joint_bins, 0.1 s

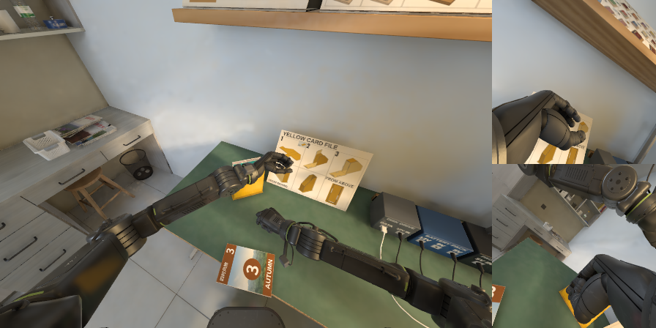R joints 17 49 -60 122 2 -26 40, 404 -43 168, 32 34 -88, 61 64 47, 0, tips 18 37 68, 14 40 104, 5 36 62, -9 33 56, -19 32 50. L joints 45 24 -63 105 36 -18 88, 490 -130 375, -14 -97 -22, -97 18 -19, 14, tips 13 -26 104, 18 -53 106, 3 -53 105, -10 -53 102, -23 -55 91. Torso joints 848. Base. Head 0 45. Camera 133 5 741, 71 0 -71, 0 -100 0

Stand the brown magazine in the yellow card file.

128 127 128 128 128 127 128 0 128 128 128 128 128 128 128 128 128 128 128 128 128 128 128 128 129 128 129 128 129 128 47 128 128 128 128 128 128 128 128 128 128 128 128 128 128 128 128 128 128 128 128 128
